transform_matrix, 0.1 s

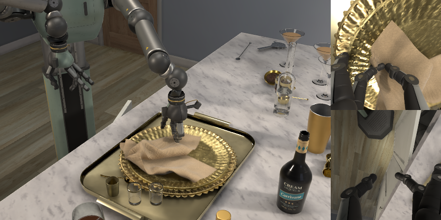R 417 -133 172, 0 -1 -100, 58 82 -1, 42, tips 0 -31 145, 23 103 129, 0 29 147, -23 99 132. L 744 179 36, 6 -1 -100, 99 -14 6, 0, tips 0 6 144, 23 -86 141, 0 -9 147, -23 -92 137. Camera 1801 -417 861, -77 40 -50, 46 89 0
right matrix: -0.817 0.576 -0.002 0.417 0.576 0.817 -0.010 -0.133 -0.004 -0.010 -1.000 0.172; gripper: 0.042; thumb: 0.000 -0.031 0.145; index: 0.023 0.103 0.129; middle: 0.000 0.029 0.147; ring: -0.023 0.099 0.132
left matrix: 0.140 0.988 0.064 0.744 0.990 -0.140 -0.008 0.179 0.001 0.065 -0.998 0.036; gripper: 0.000; thumb: 0.000 0.006 0.144; index: 0.023 -0.086 0.141; middle: 0.000 -0.009 0.147; ring: -0.023 -0.092 0.137

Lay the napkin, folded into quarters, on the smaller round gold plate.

right matrix: -0.817 0.576 -0.003 0.418 0.576 0.817 -0.011 -0.133 -0.004 -0.011 -1.000 0.172; ring: -0.023 0.103 0.128
left matrix: 0.140 0.988 0.071 0.746 0.990 -0.139 -0.010 0.178 0.000 0.072 -0.997 0.041; thumb: 0.000 -0.015 0.133; index: 0.023 -0.081 0.144; middle: 0.000 0.023 0.126; ring: -0.023 -0.085 0.141
